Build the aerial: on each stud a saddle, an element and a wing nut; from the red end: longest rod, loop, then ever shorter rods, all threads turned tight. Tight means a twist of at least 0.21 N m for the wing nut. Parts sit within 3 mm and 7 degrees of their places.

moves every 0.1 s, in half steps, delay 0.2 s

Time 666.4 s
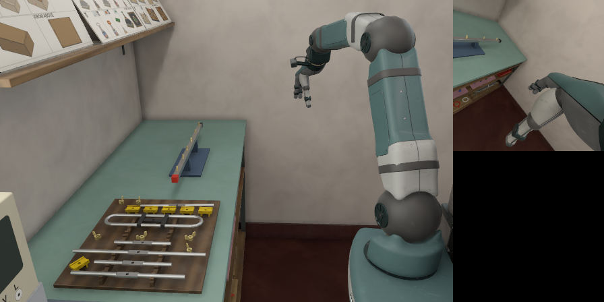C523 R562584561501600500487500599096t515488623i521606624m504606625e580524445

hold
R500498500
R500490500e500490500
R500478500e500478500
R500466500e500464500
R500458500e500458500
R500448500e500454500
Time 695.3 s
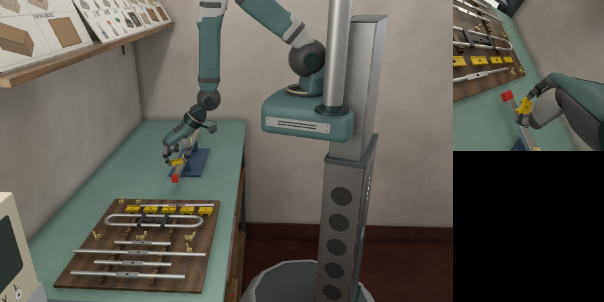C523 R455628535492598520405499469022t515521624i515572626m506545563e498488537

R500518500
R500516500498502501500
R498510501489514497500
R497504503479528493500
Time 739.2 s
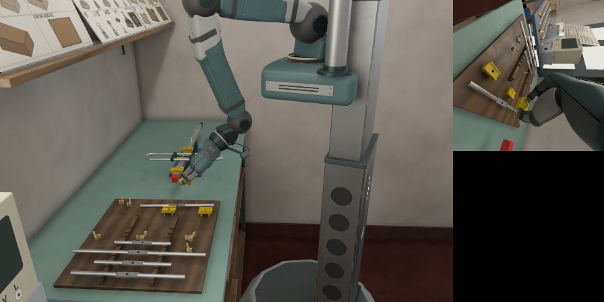C523 R466628511441575531452499412010t515529624i515564626m507544566e482502512

R489492632502538499500
R487492632502538501500m500501498
R487494632501540502500
R487496632500540500500
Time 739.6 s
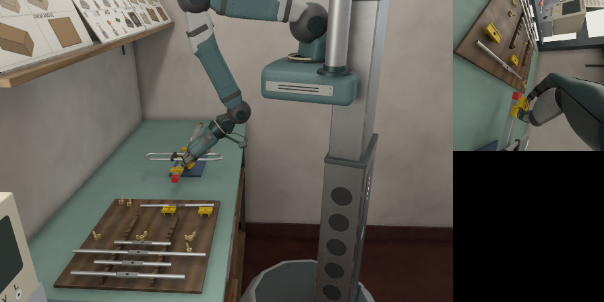C523 R464626537452575546431500428010t515529624i515564626m507544564e477501533

R489496632500538500500
R490496634502538499500
R490494634502536499500
R488496634502534499500
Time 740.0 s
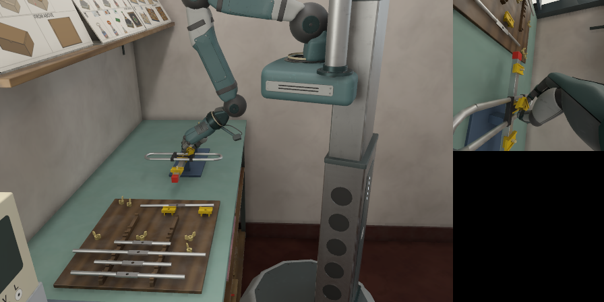C523 R462625566468575558412499452010t515529624i515564626m507545562e479498555

R489498632500534500500
R488500628501532502500
R492502610502526499500
R495506585502518499500
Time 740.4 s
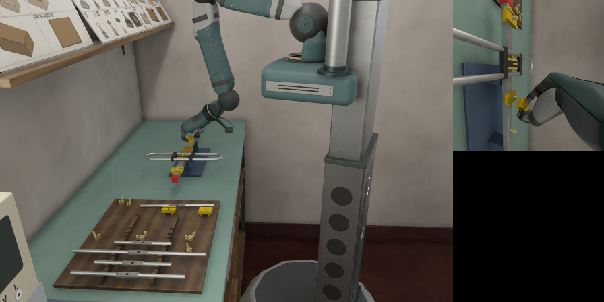C523 R461625592481575564404499472010t516529624i515564626m507545562e486495573

R498508552502510499500
R501510525500506500500
R501506510
hold
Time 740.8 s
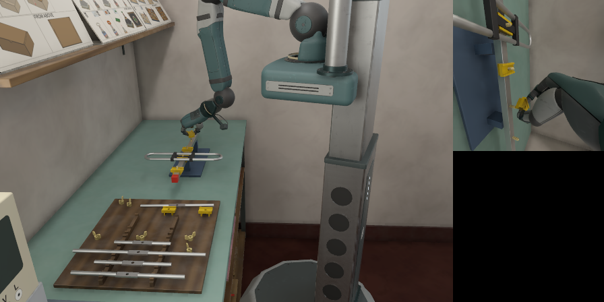C523 R460626601486575565402499479010t516529624i515564626m507545562e489496580

hold
hold
R500506500
R500512500501500502500
R498518501
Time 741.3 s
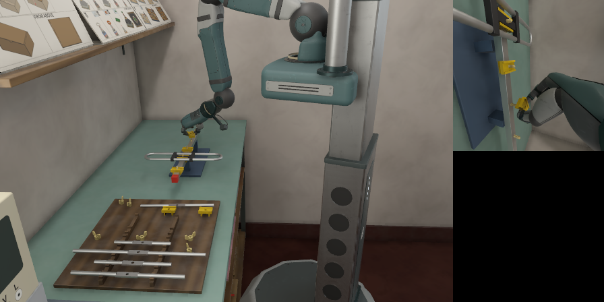C523 R460627602486575565402499479010t516529624i515564626m507545562e489497580

R500520500
R500518500
R500516500
hold
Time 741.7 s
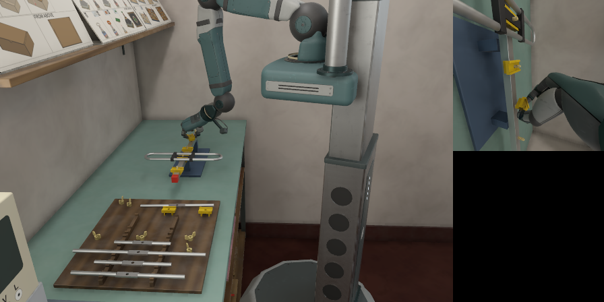C523 R460631602485574565402499480010t516529624i515564626m507545562e488501581

hold
R502500499
hold
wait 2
Rt500504499i501495499
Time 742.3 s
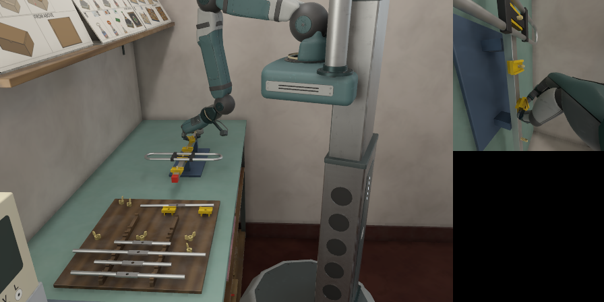C523 R460632602485574565402499480011t515529624i515564626m507545562e487502581

Rt500499500i500499500
Rt500498500i500502500
Rt500496500i500504500
Rt500492500i500510499m500500502
Ri500508499m500498507
Rt500496500i500504500m500499508
